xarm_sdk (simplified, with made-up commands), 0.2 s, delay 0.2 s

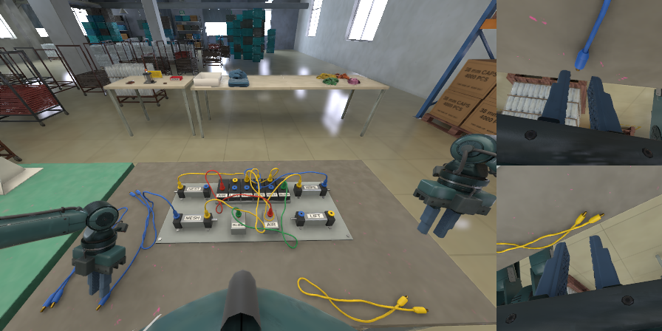R 322 -469 199, -33 11 -94, -30 -95 0, 24. L 261 391 50, -53 12 -84, -22 -97 0, 21. Base. Head -2 39. Camera 115 -2 586, 78 -2 -63, -3 -100 0
right.set_servo_cartesian([322.1, -469.1, 198.9, -179.9, 20.1, -17.6])
right.set_gripper_position(186)
left.set_servo_cartesian([260.7, 390.8, 49.9, -179.8, 33.2, -12.8])
left.set_gripper_position(163)
base.move(0.0, 0.0, 0.0)
head.move(-1.7, 39.1)

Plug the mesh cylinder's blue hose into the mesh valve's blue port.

right.set_servo_cartesian([322.2, -469.1, 198.7, -179.9, 20.1, -17.6])
left.set_servo_cartesian([260.8, 391.2, 32.5, -179.8, 44.6, -14.1])
head.move(-1.6, 39.1)
